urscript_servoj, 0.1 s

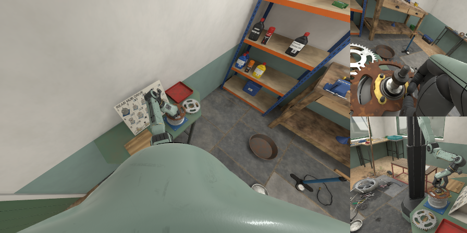R joints -13 29 62 -38 -108 120, 636 -17 141, 10 -10 -99, -37 -93 5, 0, tips 22 42 129, 24 69 131, 8 53 83, -13 49 74. Torso joints 807. Base. Head -3 58. Camera 99 -3 973, 53 -3 -85, -5 -100 0
servoj([-0.2202, 0.5138, 1.0883, -0.6648, -1.8777, 2.0980])
rq_move(254)
set_thumb([0.022, 0.042, 0.129])
set_index([0.024, 0.069, 0.131])
set_middle([0.008, 0.053, 0.083])
set_ring([-0.013, 0.049, 0.074])
set_torso([0.807])
set_base([0.000, 0.000, 0.0000])
set_head([-0.0547, 1.0132])

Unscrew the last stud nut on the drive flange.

servoj([-0.2267, 0.3760, 1.3070, -0.7138, -1.7370, 1.8073])
rq_move(255)
set_thumb([0.022, 0.049, 0.126])
set_index([0.025, 0.062, 0.128])
set_middle([0.008, 0.054, 0.080])
set_ring([-0.013, 0.050, 0.071])
set_base([0.000, 0.000, 0.0003])
